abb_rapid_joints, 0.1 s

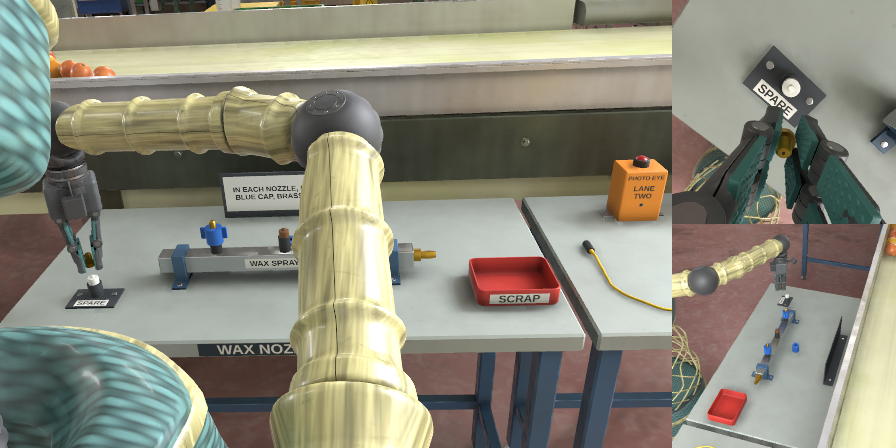R joints 110 -7 82 79 -68 -84 -132, 641 351 104, -1 1 -100, 58 -81 -1, 14. Torso joints 450. Camera -160 -287 623, 86 21 -46, 21 -98 -5
MoveAbsJ [110.0,-6.9,82.4,78.7,-67.8,-84.1,-132.3], vmax, fine, tool0;
g_MoveTo 14.4;
Set_torso [449.9];

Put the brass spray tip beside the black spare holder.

MoveAbsJ [109.5,-7.0,81.7,79.2,-68.2,-82.9,-132.1], vmax, fine, tool0;
g_MoveTo 0.2;
